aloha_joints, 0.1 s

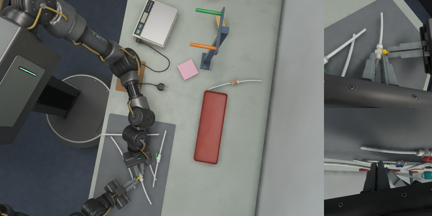R joints 32 36 -42 93 -47 -14 34, 570 -141 40, 41 68 -61, -90 40 -16, 2. L joints 38 7 -50 83 -43 -37 -112, 570 -94 49, 39 -65 -65, -66 -69 29, 12. Torso joints 797. Base. Camera 576 93 1175, -4 10 -99, 89 46 1
[0.657, 0.118, -0.864, 1.445, -0.756, -0.649, -1.960, 0.11, 0.553, 0.624, -0.735, 1.630, -0.814, -0.240, 0.590, 0.02, 0.797, 0.000, 0.000, 0.000]

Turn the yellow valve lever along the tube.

[0.658, 0.120, -0.863, 1.448, -0.761, -0.649, -1.957, 0.00, 0.607, 0.631, -0.778, 1.587, -0.838, -0.188, 0.433, 0.00, 0.797, 0.000, 0.000, 0.000]
